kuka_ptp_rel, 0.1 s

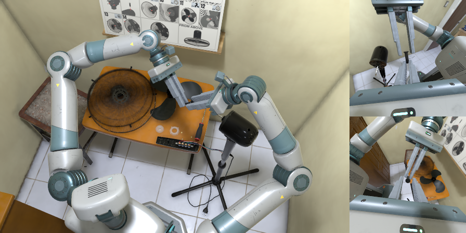R joints 97 31 -53 97 -58 88 -7, 529 -24 1236, -13 69 -71, 98 -1 -19, 31. L joints 113 35 -92 90 -24 74 142, 527 16 1208, -38 -72 -58, -92 19 35, 9. Torso joints 626. Base. Camera 29 -257 2259, 37 23 -90, 48 -88 -3

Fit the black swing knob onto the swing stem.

R: PTP_REL {A1 -0.23, A2 0.10, A3 0.18, A4 0.19, A5 -0.13, A6 -0.40, A7 -0.16}
R: GRIP(0.4)
L: GRIP(7.5)
